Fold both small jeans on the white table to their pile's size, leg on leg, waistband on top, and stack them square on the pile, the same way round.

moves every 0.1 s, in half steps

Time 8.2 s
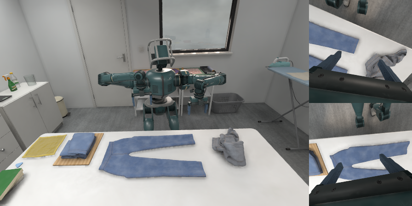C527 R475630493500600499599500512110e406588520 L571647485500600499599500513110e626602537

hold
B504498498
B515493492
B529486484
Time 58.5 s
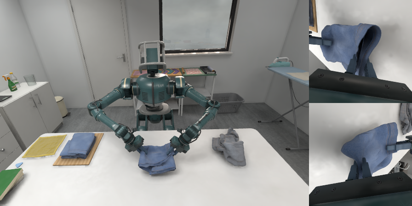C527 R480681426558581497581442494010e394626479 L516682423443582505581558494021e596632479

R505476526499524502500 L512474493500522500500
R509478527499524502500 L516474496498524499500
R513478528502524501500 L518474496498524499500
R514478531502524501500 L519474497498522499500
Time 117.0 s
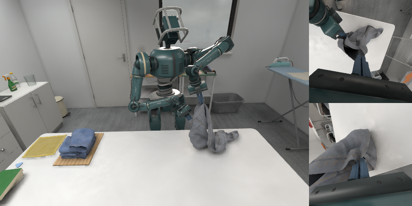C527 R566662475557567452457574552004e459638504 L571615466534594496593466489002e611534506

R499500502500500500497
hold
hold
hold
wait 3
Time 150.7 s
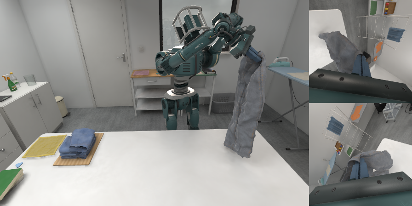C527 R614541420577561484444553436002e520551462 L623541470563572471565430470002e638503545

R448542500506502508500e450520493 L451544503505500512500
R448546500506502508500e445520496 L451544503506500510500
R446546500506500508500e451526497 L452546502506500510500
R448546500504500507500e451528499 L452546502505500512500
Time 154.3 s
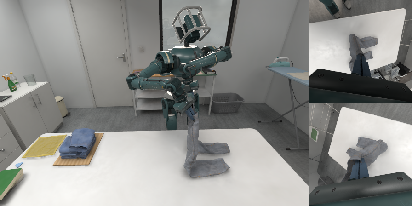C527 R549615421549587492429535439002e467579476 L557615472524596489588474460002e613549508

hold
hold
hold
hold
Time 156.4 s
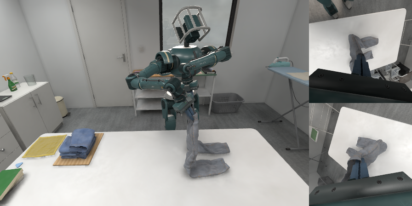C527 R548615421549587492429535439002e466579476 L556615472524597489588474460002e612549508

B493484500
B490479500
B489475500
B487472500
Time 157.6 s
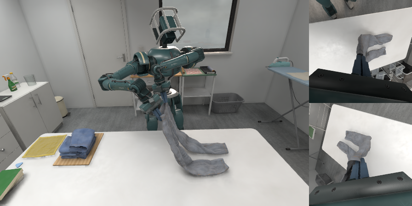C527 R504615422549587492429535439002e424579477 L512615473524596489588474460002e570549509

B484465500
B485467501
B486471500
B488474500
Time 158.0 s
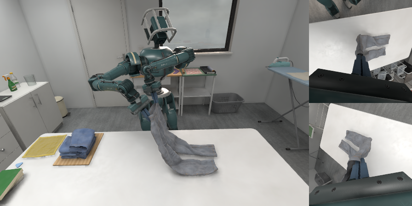C527 R489615422549587492429535439002e409579477 L497615473524596489588474460002e555549509

B490479500
B492483500
B494488500
B496492500
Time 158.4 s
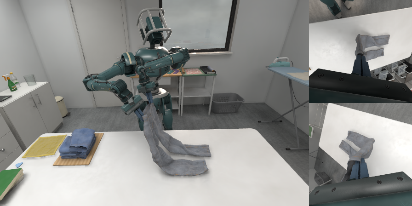C527 R482615422549587492429535439002e400579477 L490615473524596489588474460002e546549509

hold
hold
hold
hold
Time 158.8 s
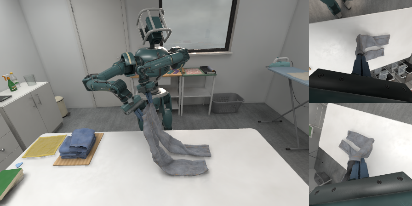C527 R482615422549587492429535439002e400579477 L490615473524596489588474460002e545549509

hold
hold
R500500500
hold
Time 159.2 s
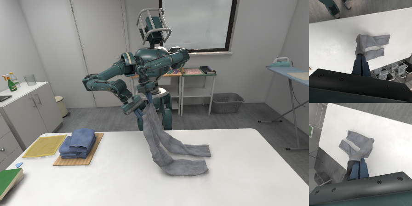C527 R482615422549587492429535439002e400579477 L490615473524596489588474460002e545549509

R500502500 L500502500
R500510500e500510500 L500508500e500510500
R500520500e500522500 L500520500e500522500
R500532500e500534500 L500532500e500534500
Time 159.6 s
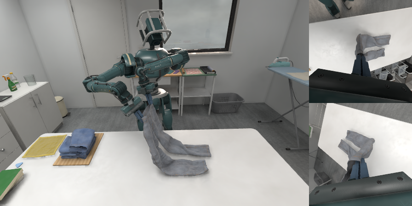C527 R482619422549587492429535439002e400581477 L490618473524596489588474460002e545552509

R500540500e500540500 L500542500e500540500
R500550500e500546500 L500550500e500546500
R500556500e499548502 L499556502e501552498
R498548499e500544500 L499548502e501546498
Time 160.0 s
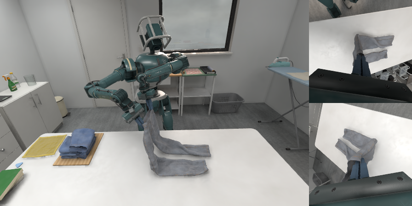C527 R482630422549587492429535439002e400590477 L490629473524596489588474460002e545561509

R500536500e500538500 L500538500e500538500
R500536500e500538500 L500536500e500538500
R500538500e500538500 L500538500e500540500
R501538498e500540500 L500538500e500540500
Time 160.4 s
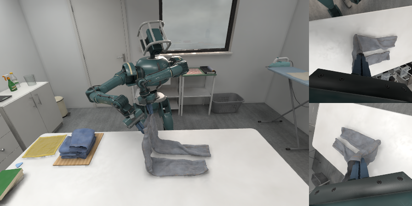C527 R482637422549587492429535439002e400599477 L490637473524596489588474460002e545570509

R500540500e500540500 L500540500e500540500
R500540500e500540500 L500540500e500540500
R498538499e500540500 L500540500e500540500
R498538499e500540500 L499540502e500540500
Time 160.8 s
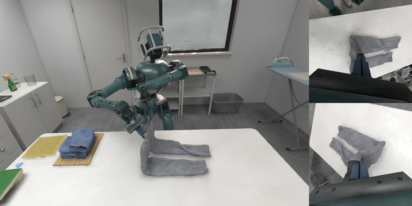C527 R482646422549587492429535439002e400607477 L490646473524596489588474460002e545578509

R500538500e500540500 L499538502e500540500
R500540500e500540500 L500538500e500540500
R500540500e500540500 L500540500e500540500
R500542500e500540500 L500542500e500540500
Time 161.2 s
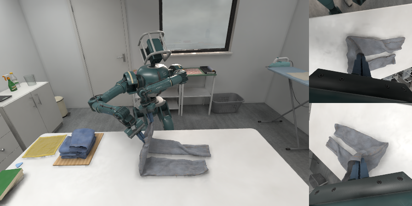C527 R482654422549587492429535439002e399616477 L490654473524596489588474460002e545586509

R500540500e500540500 L500540500e500540500
R500540500e500540500 L500540500e502540501
R500538500e501540498 L500538500e502540501
R500534500e501540498 L500536500e502540501
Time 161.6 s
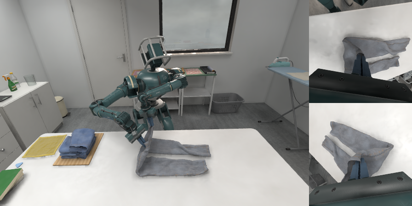C527 R482663422549587492429535439002e399624477 L490662473524596489588474460002e545595509

R500526500e501536498 L500526500e501534502
R500516500e501522498 L500516500e502522501
R500506500
hold
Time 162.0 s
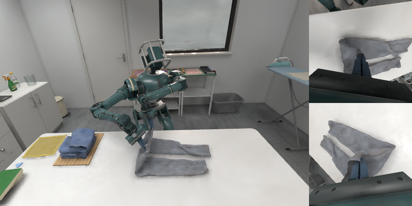C527 R482665422549587492429535439002e400629477 L490665473524596489588474460002e545599509

hold
hold
hold
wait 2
B498497500
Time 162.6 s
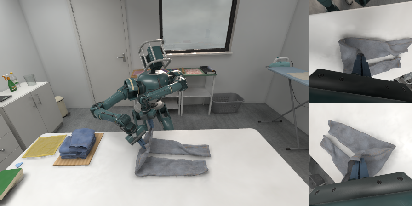C527 R482665422549587492429535439002e400629477 L490665473524596489588474460002e545600509

B496491500
B493484500
B490478500
B487473500
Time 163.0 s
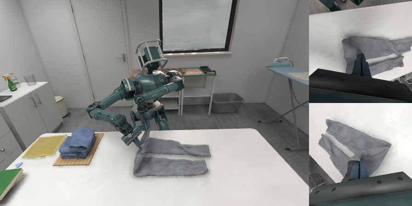C527 R474665422549587492429535439002e393629477 L482665473524597489588474460002e539600509

B485468500
B483465499
B483464499
B483464500
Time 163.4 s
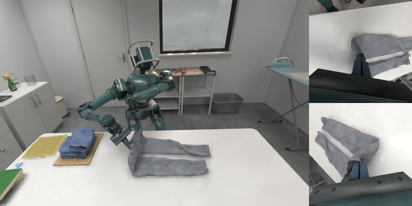C527 R458665423549587492429535439002e378629478 L466665474524596489588474460002e523600510

B483464500
B484466500
B485469500
L502500501 B487473500
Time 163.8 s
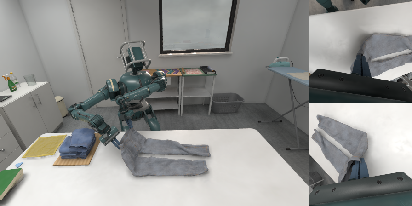C527 R442665423549587492429535439002e362629478 L450665474524596489588474460002e508600510

B489478500
B492484499
B495490500
hold
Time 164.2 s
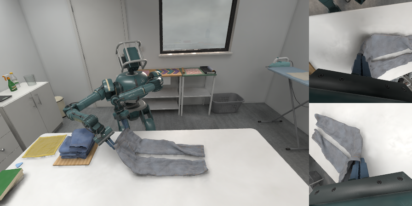C527 R435665424549587492429535439002e353629479 L443665475524596489588474460002e499600511

hold
L502498501500500500500 B500500500
L500498500
hold
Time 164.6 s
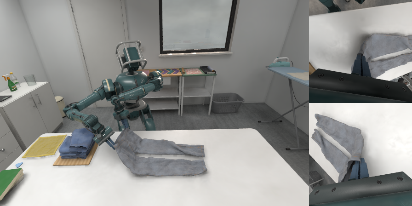C527 R435665424549587492429535439002e353629479 L444665475524596489588473460002e499599511

hold
hold
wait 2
R502500501 L502500501
R506500502 L503500503500498500500 B501500498
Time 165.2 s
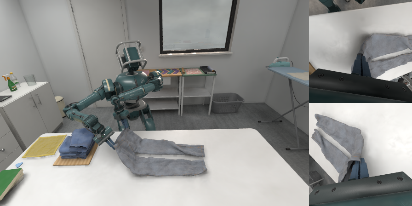C527 R436665424549587492429535439002e353629479 L444665475524596489588473460002e499599511

R510500503500498500500 L507500504 B501499495
R514500502500496500500 L510500503500498500500 B501499493
R518500503500496500500 L512500503500496500500 B502499491
R524498504500496500500 L515500506 B503499490
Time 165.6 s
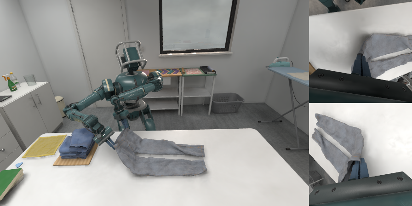C527 R436665424549587492429535439002e353629479 L444665475524596488588473460002e500599509

R528500505500496500500 L519500507500494500500 B503498488
R530500504500496500500 L521500508502494501500 B503497486
R533498507500494500500 L524500511502494501500 B504497484
R540498507500492500500 L526500511500492500500 B504498482
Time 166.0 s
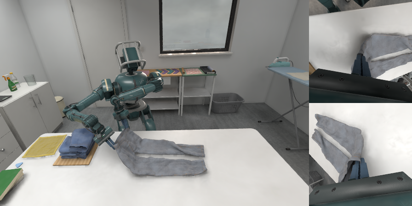C527 R436665424549587492429535439002e353630478 L444665475524596489588473460002e501598505

R544500508500492500500 L528500510500492500500 B505498481
R543500510500492500500 L530500512500492500500 B505497479
R545500510500492500500 L530500512500492500500 B505496478
R547500509500492500500 L532500513500490500500 B505496477
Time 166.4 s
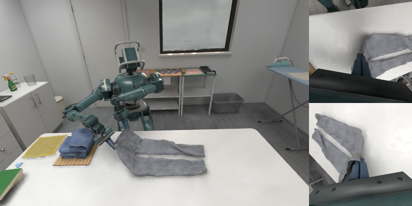C527 R436665424549587493429535439002e353631477 L444665475524596488588473460002e503598500

R549500509498492499500 L534500513502490501500 B506497477
R553500510500490500500 L536500514502490501500e534490503 B506497476
R555500511500490500500 L536500514502490501500e532488504 B506496475
R553498512500490500500e532494480 L536500514500490500500 B506496475
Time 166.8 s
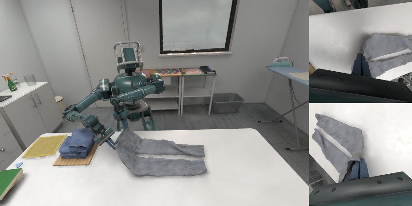C527 R436665424549587493429535439002e353632477 L444665475524596489588474460002e504596493

R551500512500490500500 L536500514500490500500 B506496475
R553498510500490500500 L536500514500490500500 B506497475
R553500510500492500500 L536500514500490500500 B505496475
R551498510500492500500 L536500514500490500500 B505496476
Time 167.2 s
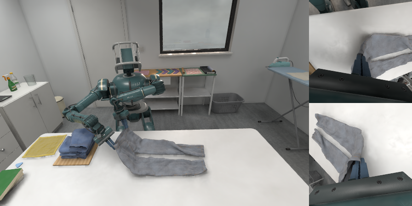C527 R436665424549587492429535439002e352632477 L444665475524596488588473460002e504595487

R551500510500490500500 L534500513500490500500 B506496476
R549500509498490499500 L532500513502490501500 B506497477
R547500509500492500500 L532500513502492501500 B505497478
R545498510500492500500 L530500512500492500500 B505497479
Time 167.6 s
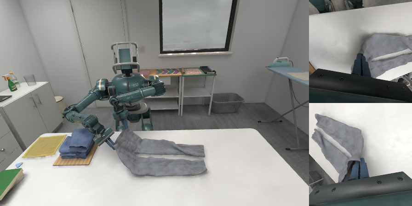C527 R435666424549587492429535439002e353633477 L444665475524596489588474460002e504594481

R543498510500492500500 L528500512500492500500 B505497480
R538500506500494500500 L527500509500492500500 B504497482
R535500507500494500500 L525498509500494500500 B504498484
R531500506500494500500 L520498510500494500500 B504498485
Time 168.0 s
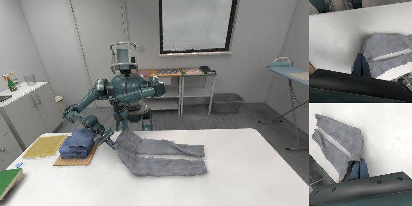C527 R435665424549587492429535439002e353633477 L443665475524596488588473460002e504593476

R528500505500496500500 L519500507502494501500 B503498486
R524500504500496500500 L515500506 B502498488
R519498505 L512500508500496500500 B502499491
R516500502500498500500 L511500505 B502499493
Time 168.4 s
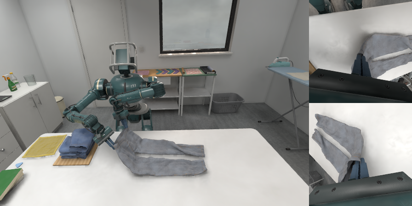C527 R435665424549587492428535440002e353633477 L443665475524596488588473460002e503593473

R510500501500498500500 L508500502500498500500 B502499495
R506498502
R502498501 B500500499
hold
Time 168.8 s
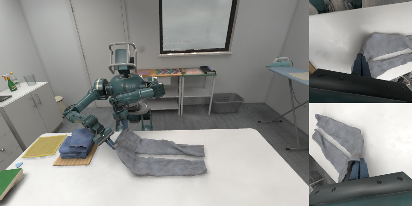C527 R435665424549587492429535439002e353633477 L443665475524596488588473460002e503593472

L500500500
hold
hold
hold
R486514498503506497500 L480514499499496498500
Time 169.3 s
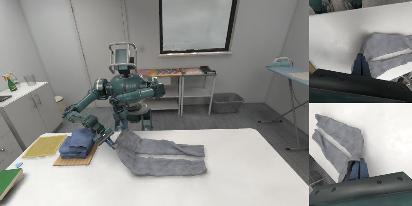C527 R435665424549587492428535440002e353633477 L443665475524596488588473460002e503593472

R472528495506512493500 L461528498499492496500
R464536494508516492500 L451536497499490496500
R469534494508516492500 L455536498499492498500
R472536495508516492500 L461538500499492498500
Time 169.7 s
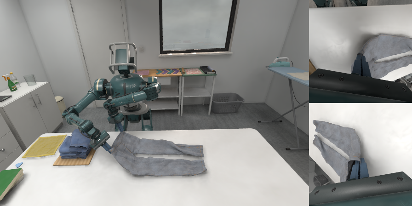C527 R429673423553584492425543450002e348638481 L434672474528595489589470466002e492597471

R472536495508514492500 L463538498499492498500
R475536493506512493500 L463540498501494498500
R477536494505510495500 L467540499
R476538496503508495500 L469540500
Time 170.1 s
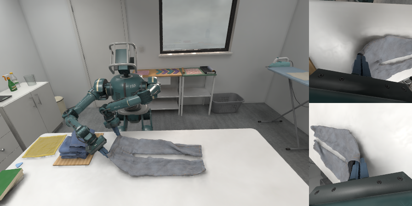C527 R424681422557582491423548458002e345642484 L427681474530595490590468469002e482603471

R478538496503506495500 L471540500
R479540494503506495500 L471542500
R481538493503506495500 L473542499e472526505
R483540495503506495500 L477544500e474524505
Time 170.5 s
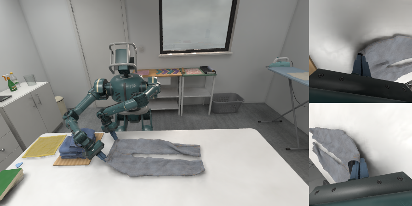C527 R419689421559580491424552462002e343647487 L421689473530595490590468470002e475609472

R485536496503508495500 L481540501e478526504
R491524495 L487526503e489514503
R497508497501502498500 L495510503
hold
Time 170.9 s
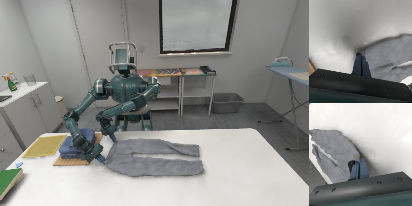C527 R418694421561579491424554464002e342649489 L419694473530595489590468469002e472612472

hold
R499498496500500500510 L499500504502500501510
R499496496500500500518 L499500504502500501518
R499496496 L498496501
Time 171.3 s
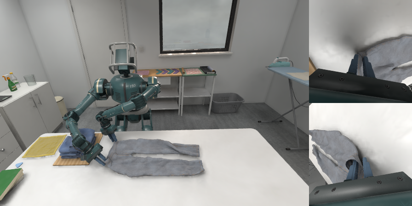C527 R417693420561579491424554464019e343649489 L418694473530595490590469469020e472612472

R494496498500500500507 L496494501500500500509
R480492499 L489490501
R465486501500500500503 L487486503500500500505
R458478501 L485482502
